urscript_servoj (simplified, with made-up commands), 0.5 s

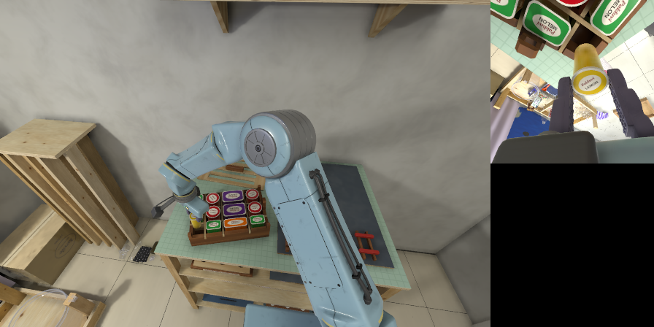R joints -34 43 28 96 -39 56 86, 396 428 152, -1 1 -100, -49 -87 0, 34. Torso joints 547. Camera 22 196 740, 73 10 -68, 13 -99 0
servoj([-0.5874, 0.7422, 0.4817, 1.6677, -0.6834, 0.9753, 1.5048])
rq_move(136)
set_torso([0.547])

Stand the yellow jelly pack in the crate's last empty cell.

servoj([-0.6242, 0.8221, 0.4266, 1.6977, -0.6938, 0.8372, 1.5964])
rq_move(146)
